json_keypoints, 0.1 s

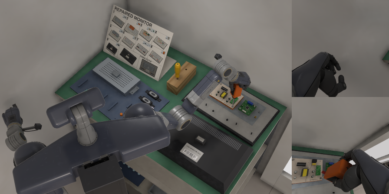R 225 -770 205, 0 -1 -100, -7 -100 1, 37, tips 15 18 124, 23 70 125, 6 70 125, -10 43 56, -22 42 50. L 500 269 210, 57 0 -82, -82 0 -57, 6, tips 17 -32 107, 18 -62 108, 6 -43 74, -10 -40 66, -21 -39 59. Base. Camera -641 1 1643, 56 -19 -81, -38 -93 -5
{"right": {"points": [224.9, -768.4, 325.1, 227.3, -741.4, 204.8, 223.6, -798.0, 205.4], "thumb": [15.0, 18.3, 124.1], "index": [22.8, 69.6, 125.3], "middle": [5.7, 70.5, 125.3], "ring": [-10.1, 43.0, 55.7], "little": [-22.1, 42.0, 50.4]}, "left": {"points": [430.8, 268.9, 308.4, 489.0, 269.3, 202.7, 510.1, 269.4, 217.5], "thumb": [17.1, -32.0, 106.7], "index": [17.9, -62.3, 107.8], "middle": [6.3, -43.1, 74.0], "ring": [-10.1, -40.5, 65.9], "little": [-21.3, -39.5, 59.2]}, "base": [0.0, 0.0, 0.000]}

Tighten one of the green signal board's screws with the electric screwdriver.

{"right": {"points": [224.7, -770.0, 324.1, 224.0, -748.8, 204.1, 224.2, -790.9, 204.1], "thumb": [22.1, 32.3, 122.2], "index": [22.8, 64.0, 124.3], "middle": [5.3, 63.9, 123.3], "ring": [-9.8, 43.2, 56.0], "little": [-21.7, 42.0, 50.4]}, "left": {"points": [430.8, 268.6, 308.3, 489.0, 269.0, 202.5, 510.0, 269.1, 217.2]}, "base": [-0.1, 0.0, 0.000]}
